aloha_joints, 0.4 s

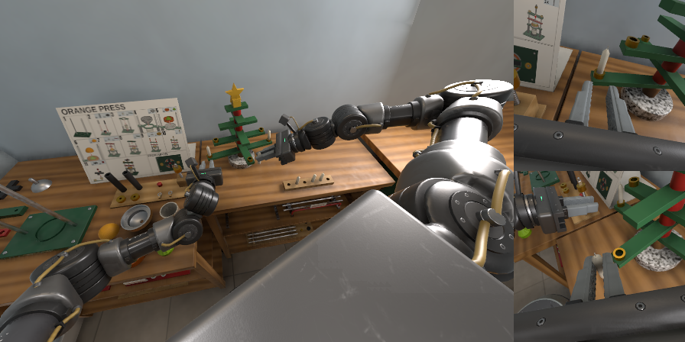R joints 103 80 -123 131 -16 -2 -102, 469 -284 163, 52 67 -53, 79 -62 0, 11. L joints 56 3 -97 96 45 -66 -139, 585 -123 110, 88 -37 -31, -39 -92 0, 20. Torso joints 656. Camera 115 -42 588, 54 -35 -76, -54 -84 0
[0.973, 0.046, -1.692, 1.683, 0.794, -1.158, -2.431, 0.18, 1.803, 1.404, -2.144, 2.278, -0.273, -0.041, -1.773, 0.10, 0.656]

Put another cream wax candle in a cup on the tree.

[0.974, 0.045, -1.694, 1.683, 0.798, -1.160, -2.433, 0.18, 1.771, 1.300, -2.120, 2.179, -0.239, -0.025, -1.740, 0.06, 0.656]
